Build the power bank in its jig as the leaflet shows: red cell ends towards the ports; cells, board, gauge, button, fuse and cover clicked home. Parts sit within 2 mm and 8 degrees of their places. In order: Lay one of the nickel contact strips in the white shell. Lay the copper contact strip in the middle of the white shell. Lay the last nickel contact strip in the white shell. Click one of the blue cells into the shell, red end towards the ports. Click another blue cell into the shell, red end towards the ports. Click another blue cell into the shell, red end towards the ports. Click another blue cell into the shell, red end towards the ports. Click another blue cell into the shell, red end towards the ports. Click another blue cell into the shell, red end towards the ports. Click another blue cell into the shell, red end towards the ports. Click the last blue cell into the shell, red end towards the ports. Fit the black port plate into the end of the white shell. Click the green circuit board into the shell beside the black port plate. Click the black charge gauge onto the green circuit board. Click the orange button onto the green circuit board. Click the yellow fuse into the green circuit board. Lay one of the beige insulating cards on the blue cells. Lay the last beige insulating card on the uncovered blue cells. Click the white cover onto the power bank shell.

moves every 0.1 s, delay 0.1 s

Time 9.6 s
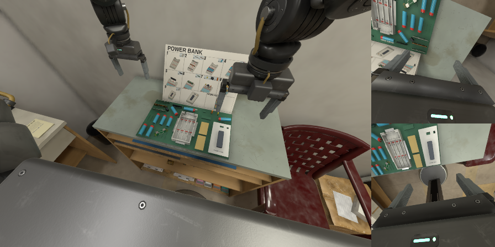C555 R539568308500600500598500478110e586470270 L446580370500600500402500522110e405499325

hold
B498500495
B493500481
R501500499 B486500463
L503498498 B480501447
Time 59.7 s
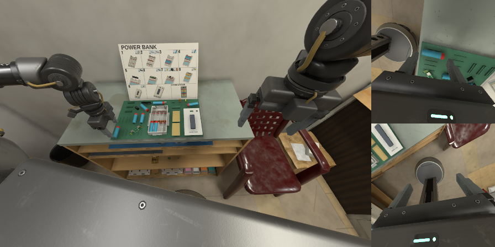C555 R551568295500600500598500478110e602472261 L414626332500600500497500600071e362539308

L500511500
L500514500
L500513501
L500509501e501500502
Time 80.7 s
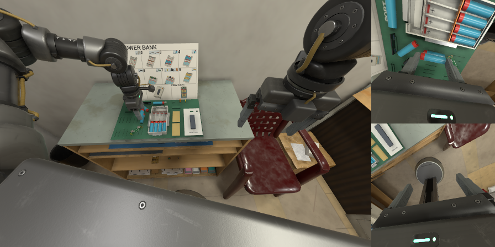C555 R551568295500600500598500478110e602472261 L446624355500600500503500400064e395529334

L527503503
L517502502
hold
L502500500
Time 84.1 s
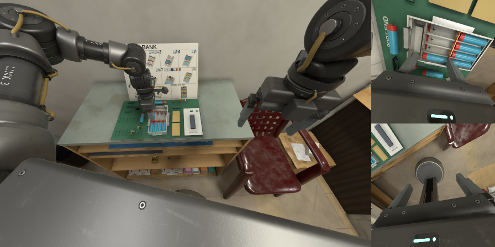C555 R551568295500600500598500478110e602472261 L458629359500600500503500400071e407532340

L500508501
L500508500
hold
hold
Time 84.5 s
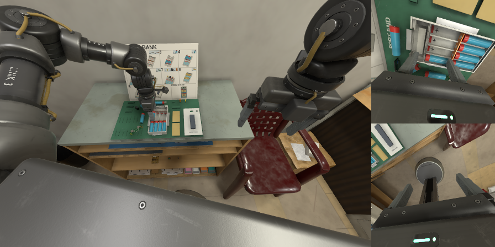C554 R551568295500600500598500478110e602472262 L458631361500600499503499400071e408533341

hold
L500500500
L499493500
L496485499
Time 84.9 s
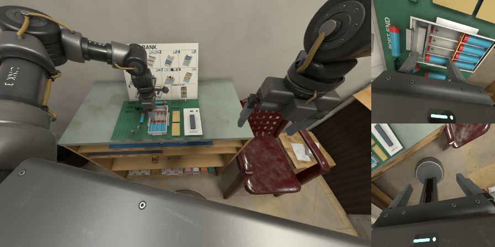C555 R551568295500600500598500478110e602472261 L457631360500600498503498400071e408533340

L492479496
L484481493
L478487491
L474496490
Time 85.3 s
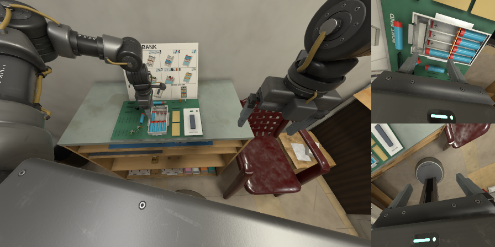C555 R551568295500600500598500478110e601472261 L453623359500600500503500400071e401528336

L474504491
L477509492
L483509493e485503493
L490506496
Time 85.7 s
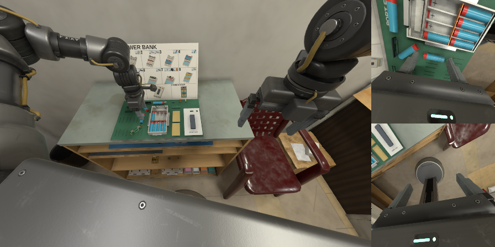C555 R551568295500600500598500478110e602472261 L444625355500600500503500400071e393530332

L496502498
hold
hold
hold
hold
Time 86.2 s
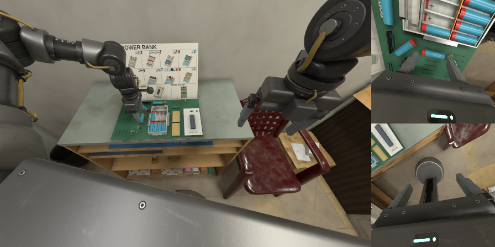C555 R551568295500600500598500478110e602472261 L442626354500600500503500400071e392530332

hold
L500503500
L500506500
L500510500
L500512500
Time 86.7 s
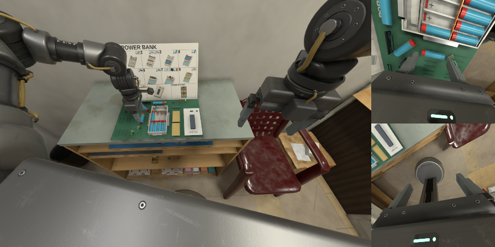C555 R551568295500600500598500478110e602472261 L442628354500600500503500400071e392531333

L500511500
L500509500
hold
hold
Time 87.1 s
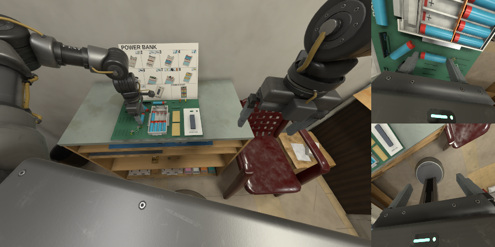C555 R551568295500600500598500478110e602472261 L442632354500600500503500400071e393533333

hold
L500500500500500500484
hold
hold
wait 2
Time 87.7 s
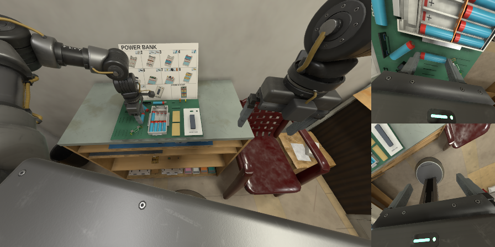C555 R551568295500600500598500478110e602472261 L442632354500600500503500400064e393533333

hold
L500499499
L500494499
L501488500
L507484501
L515484502
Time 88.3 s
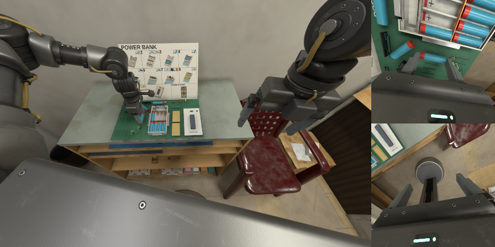C555 R551568295500600500598500478110e602472261 L442629354500600500503500400064e393531333

L524486503
L530489504
L534495505
L533500505e531496512
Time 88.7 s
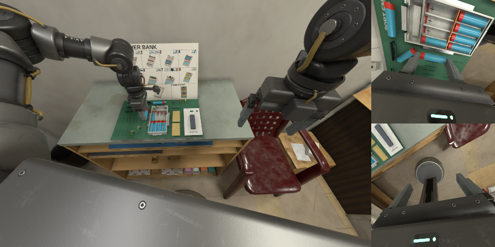C555 R551568295500600500598500478110e602472261 L450624355500600500503500400064e399529335

L527503503
L520503502
L511502501
hold
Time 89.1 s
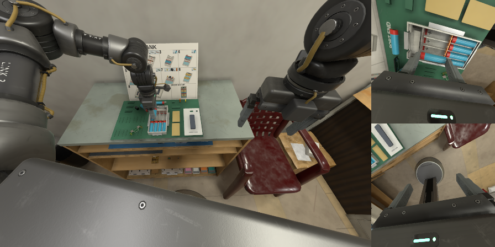C555 R551568295500600500598500478110e601472261 L462625357500600500503500400064e410528340

hold
hold
hold
hold
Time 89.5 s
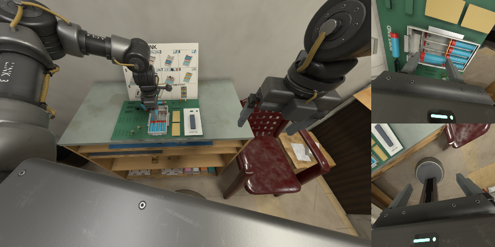C555 R551568295500600500598500478110e602472261 L462625357500600500503500400064e410528340

hold
L500500500
L500501500
L500503500
L500505500
L500505500
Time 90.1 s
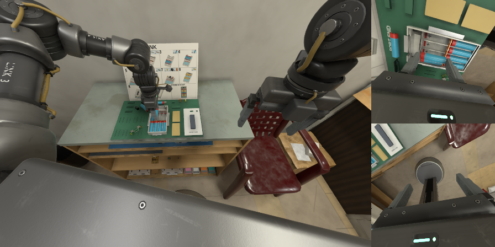C555 R551568295500600500598500478110e602472261 L462626357500600500503500400064e410529340

L500505500
L500506499
L500506499
L500506499
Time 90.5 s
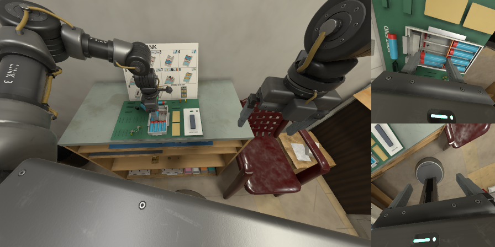C555 R551568295500600500598500478110e602472261 L462628357500600500503500400064e411531340

L500506500
hold
L500502500
hold
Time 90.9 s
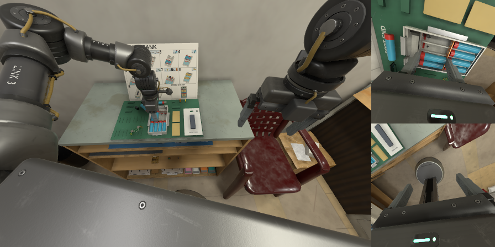C555 R551568295500600500598500478110e602472261 L462630357500600500503500400064e411532341

hold
hold
L501500500500500500510
L501500500500500500507
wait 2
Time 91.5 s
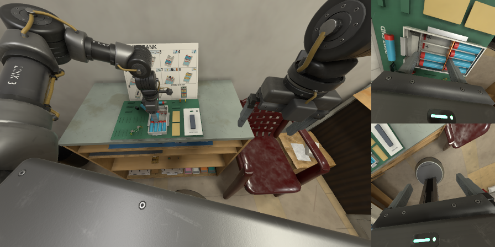C555 R551568295500600500598500478110e602472261 L462630357500600500503500400074e411532341

L500499500
L500498500
L499497503
L499498509
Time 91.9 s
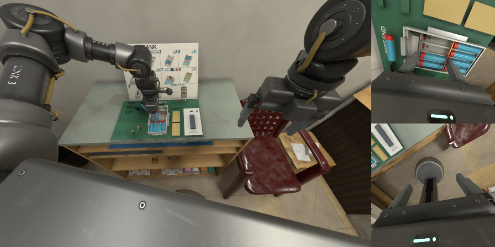C555 R551568295500600500598500478110e602472261 L462630357500600500503500400071e411532341

L499501511
L499505507
L500507503
L500508500
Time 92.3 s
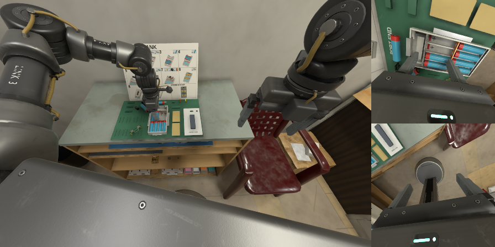C555 R551568295500600500598500478110e602472261 L462630360500600500503500400071e411533341

L500508500
hold
hold
L500508500
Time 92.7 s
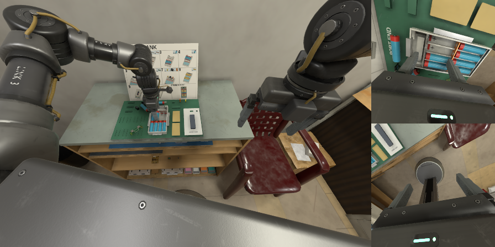C555 R551568295500600500598500478110e602472262 L462631361500600499503499400071e412533342

hold
hold
L500502500
L499495501
L496488502502496500500
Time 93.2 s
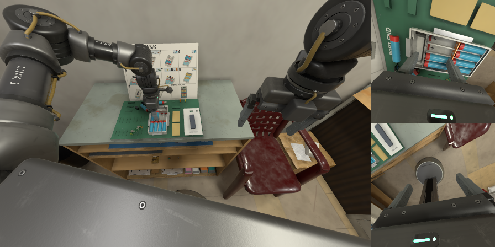C555 R551568295500600500598500478110e602472261 L462630360500600499503499400071e412532341

L492482504501491500500
L486482507501485500500
L480485511500479500500
L473493516500472500500
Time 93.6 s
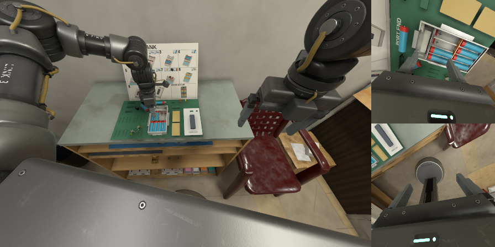C555 R551568295500600500598500478110e602472261 L458624362500600500518500402071e408530340

L468500520500467500500
L468506519500467500500
L472507516500470501500e488505496
L479506512500477501500
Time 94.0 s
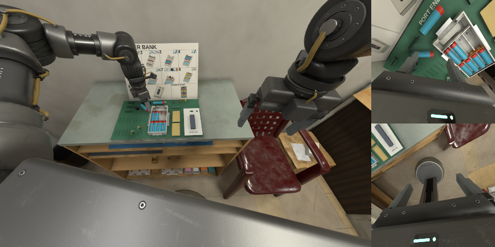C555 R551568295500600500598500478110e602472261 L445625370500600500560499420071e400532337

L485504509500484500500
L492502505500491500500
hold
L499500500
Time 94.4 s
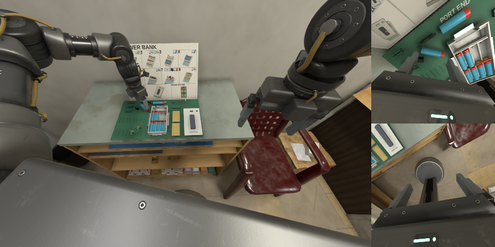C555 R551568295500600500598500478110e602472261 L441626373500600499572499431071e399533336

hold
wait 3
L500503500
L500506500
L500510499
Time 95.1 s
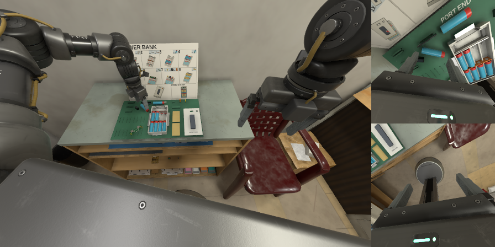C555 R551568295500600500598500478110e602472261 L441627372500600500572500430071e399534336

L500512499
L500511500
L500509500
hold
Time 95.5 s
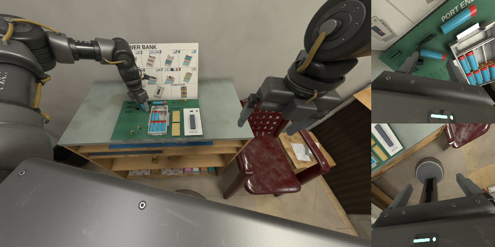C555 R551568295500600500598500478110e602472261 L441631372500600499572500430071e399536337

hold
hold
L500500500501499500484
hold
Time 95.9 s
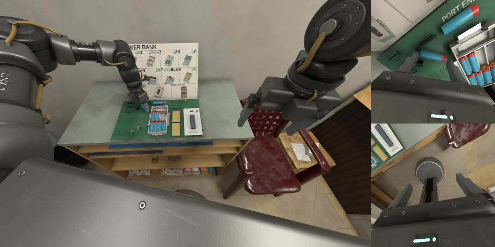C555 R551568295500600500598500478110e602472261 L441632372500600500572500431071e399536337

L500500500500500500500
hold
L500498500
L500492500
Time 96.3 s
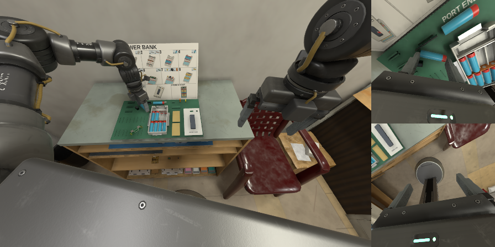C555 R551568295500600500598500478110e602472261 L441632372500600500572500431064e399536337

L500485500500499500500
L502480498500494500500
L505479497500487500500
L509480495500479500500
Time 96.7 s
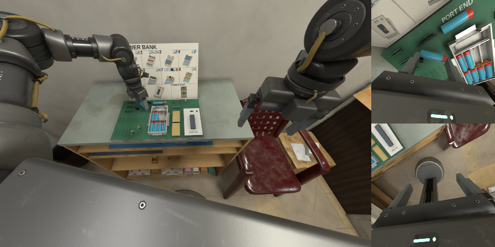C555 R551568295500600500598500478110e602472261 L442625372500600500577500437064e398533336

L513482494500471500500
L516490491500462500500e509490502
L519497490500456500500e513492504
L520503488499452500500e512499505
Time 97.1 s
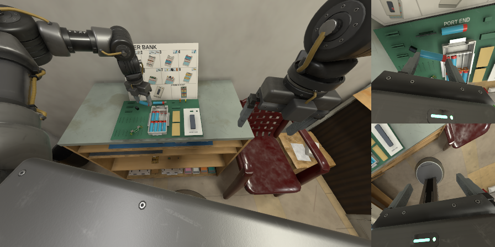C555 R551568295500600500598500478110e602472261 L448621369500600500598500480064e401530336

L521504488499451500500e512505506
L520504489500450500500e512500505
L520504489500450500500e513499505
L520504489500450500500e511503505
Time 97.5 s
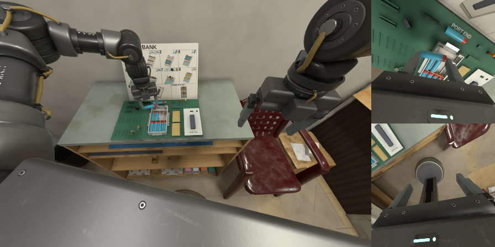C555 R551568295500600500598500478110e602472261 L455622365500600500593500537064e404531338

L521505489500449500500e512507506
L521504489500450500500e515500505
L520504489500451500500e517499505
L517503490500456500500e513501504
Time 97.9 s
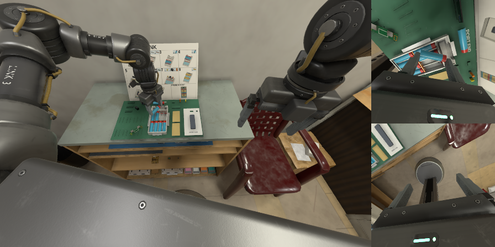C555 R551568295500600500598500478110e602472261 L464624360500600500541500591064e411531340

L515503491500463500500e510504504
L511502494500471499500
L508502496500480499500
L504501497499489500500
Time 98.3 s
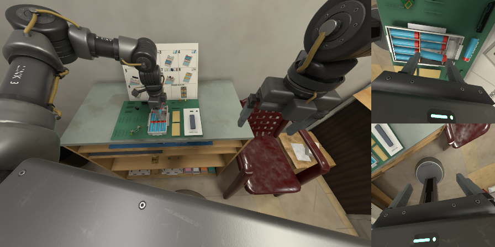C555 R551568295500600500598500478110e602472261 L468625358500600500503500600064e414532342

hold
L500499500500499500500
hold
L500500500
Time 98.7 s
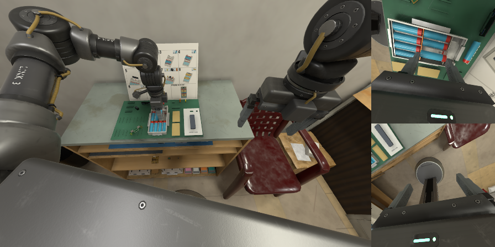C555 R551568295500600500598500478110e602472261 L469625357500600500497500600064e414533342

hold
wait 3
L500500499
L500502499500499500500
L500504500
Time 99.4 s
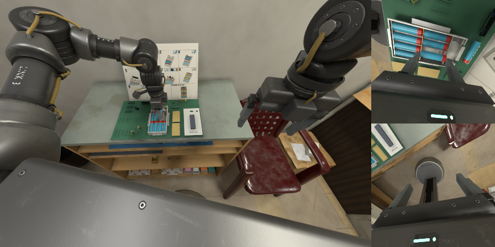C555 R551568295500600500598500478110e602472261 L469626357500600500497500600064e414534342

L500505500
L500505500
L500505500
L500506500
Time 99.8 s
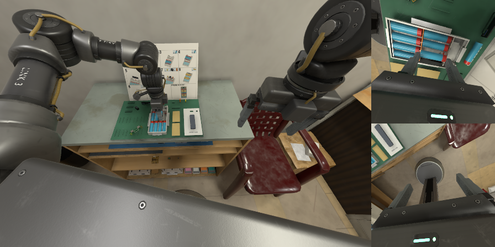C555 R551568295500600500598500478110e602472261 L469628357500600500496500600064e415535342

L500506500
L500506500
L500505500
hold
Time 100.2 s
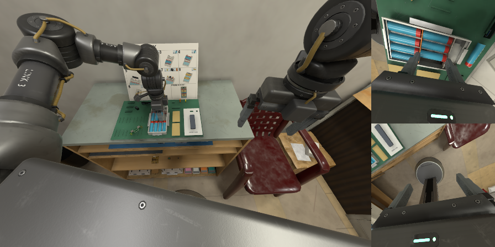C555 R551568295500600500598500478110e602472261 L469630357500600500496500600064e415536343

hold
hold
L500500499500500500510
L500500500500500500507
L500500500
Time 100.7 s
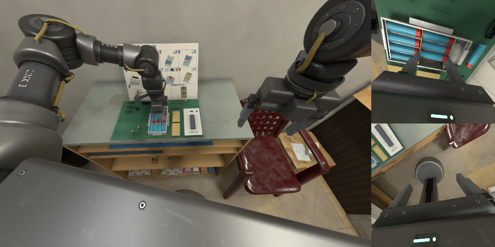C555 R551568295500600500598500478110e602472261 L469630357500600500496500600065e415537343

hold
hold
L500499500
L500497501
L498497506
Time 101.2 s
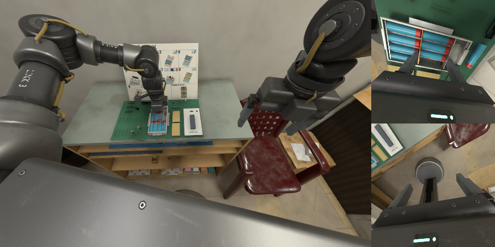C555 R551568295500600500598500478110e602472261 L469630357500600500496500600071e415537343

L495499510
L495503509
L498506504
L500508501
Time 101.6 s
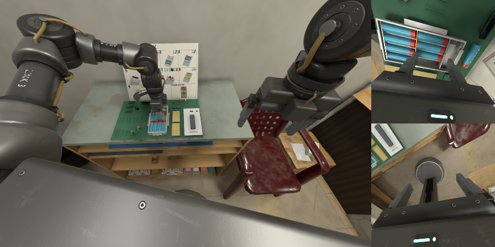C555 R551568295500600500598500478110e602472261 L467630360500600500496500600071e414537343

L501508500
hold
L500509500
hold
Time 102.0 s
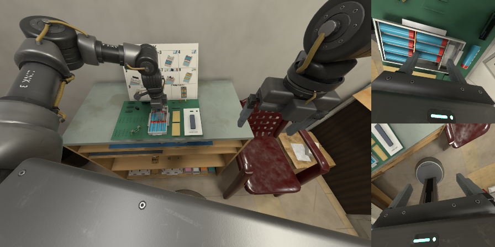C554 R551568295500600500598500478110e602472262 L467631361500600499496501600070e415538343

hold
hold
L500501500
L500494500502501500500
L500486502502505500500
